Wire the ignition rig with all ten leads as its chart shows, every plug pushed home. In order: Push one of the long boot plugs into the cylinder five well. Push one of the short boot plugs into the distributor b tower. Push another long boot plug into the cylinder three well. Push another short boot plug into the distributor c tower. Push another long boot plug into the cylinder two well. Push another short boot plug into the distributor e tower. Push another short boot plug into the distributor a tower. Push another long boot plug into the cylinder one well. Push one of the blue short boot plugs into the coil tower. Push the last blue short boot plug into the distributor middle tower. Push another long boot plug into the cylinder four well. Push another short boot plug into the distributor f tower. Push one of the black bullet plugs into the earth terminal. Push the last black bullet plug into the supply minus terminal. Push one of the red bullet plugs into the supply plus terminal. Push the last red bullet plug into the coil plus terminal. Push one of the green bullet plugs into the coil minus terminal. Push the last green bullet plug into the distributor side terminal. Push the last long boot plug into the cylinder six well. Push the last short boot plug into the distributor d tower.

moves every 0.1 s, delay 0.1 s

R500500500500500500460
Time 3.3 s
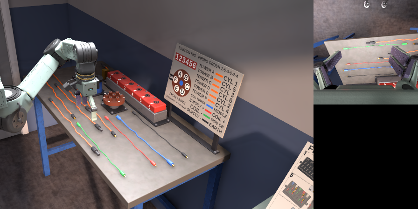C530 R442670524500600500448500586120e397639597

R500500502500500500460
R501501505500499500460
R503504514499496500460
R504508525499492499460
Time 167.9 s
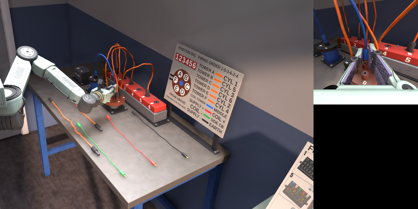C530 R455699633539511591592500461015e355655611

R500506500
R500507499
R500507500
hold
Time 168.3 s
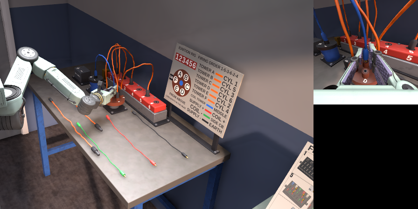C530 R454701634539510591592500461015e356657612

hold
hold
R500502500
R500503500
R500506500
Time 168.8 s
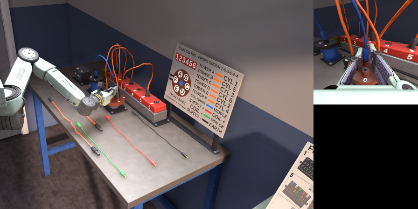C530 R454702634539510591592500461015e356657612

R500510500
R500513500
R500516500
hold
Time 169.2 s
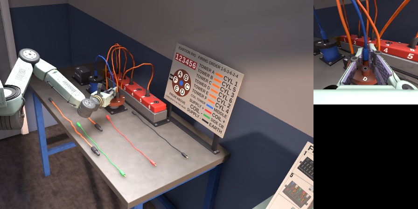C530 R454703634539508592592500461015e357659612

R500512500
hold
R500511500
R500510500
R500507500
R500503500
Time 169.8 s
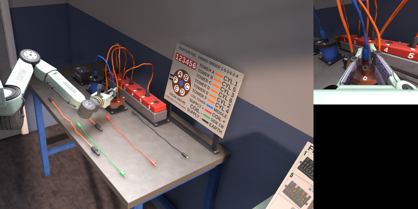C530 R454704634539508592592500461015e357659612

R500500500
R500499500
hold
hold
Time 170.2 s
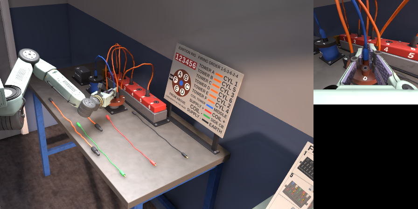C530 R455703634539511591592500461015e356658612

R500499499500500500510
R500500499500500500506
hold
hold
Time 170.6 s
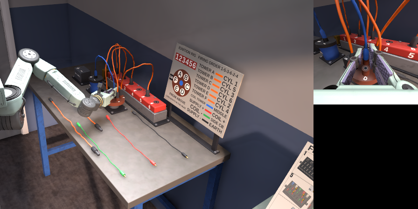C530 R454703634539511591592500461020e356658612

hold
hold
hold
R499498498
R498495495
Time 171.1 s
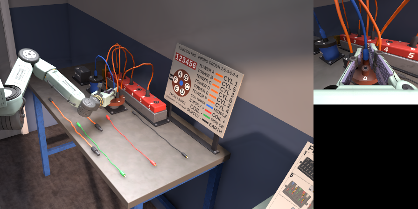C530 R454703634539511591592500461020e356658612

R494492486
R491491476
R494493464499500500500
R502495458496500500500e523500501
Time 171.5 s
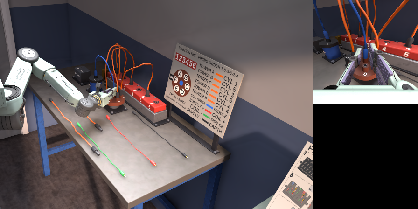C530 R452700626539511591592500460021e357657612

R517500469487498499500e527512503
R528505482477496497500e522521505
R521508488472494497500
R506508484471494498500e502513503
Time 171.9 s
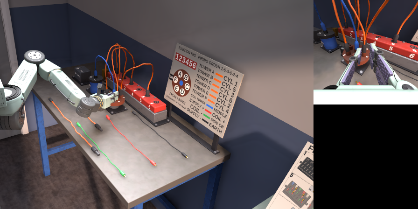C530 R460701615537530588593488465021e366664614

R490506477471493499500e494496500
R479505473473492500500e488483498
R472505469475491501500e486478496
R470505468476489501500e485477495
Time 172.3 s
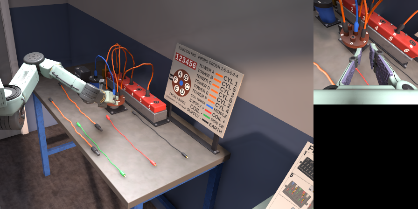C530 R455703605529563572595476483021e363659613

R472504468476487501500e489482495
R476503469475486502500e491484495
R483503472474483502500e494489497
R490503475474481501500e499501500
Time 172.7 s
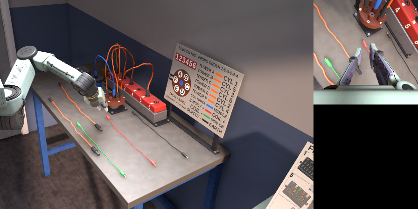C530 R444705591517585551596475509021e359653611

R497504480474481502500e502514505
R501507484473481503500e505520506
R504512487473480504500
R506517490476482505500
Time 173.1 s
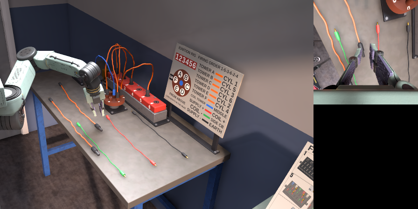C530 R443707583505598518589487543021e360660613

R505520494485489504500
R503520497494495502500
R501514498499499500500
R500508499
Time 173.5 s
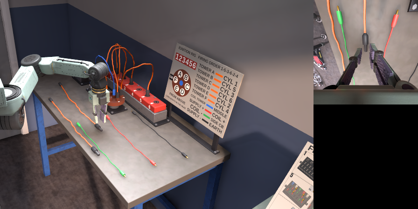C530 R445715581500600500582500557021e362667614

hold
hold
hold
R496506507500498500508
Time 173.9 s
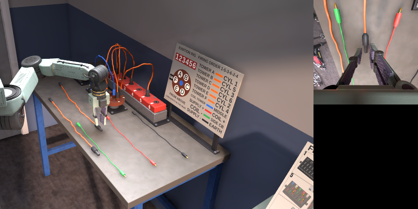C530 R445716580500600500583500556021e362667614

R491512513500497500500e485503500
R489517515500497500500e483507500
R490518513e485509500
R494515509
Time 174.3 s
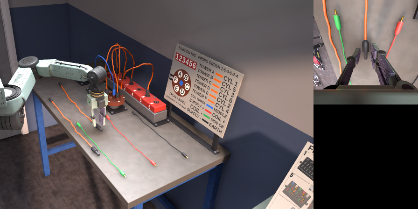C530 R441721585500600500581500559029e356670614

R497510505
R499505502
hold
hold
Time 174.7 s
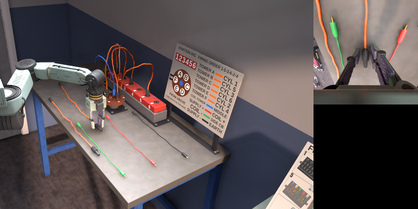C530 R440725587500600500581500559029e354672614

hold
R500500500500500500471
hold
hold
hold
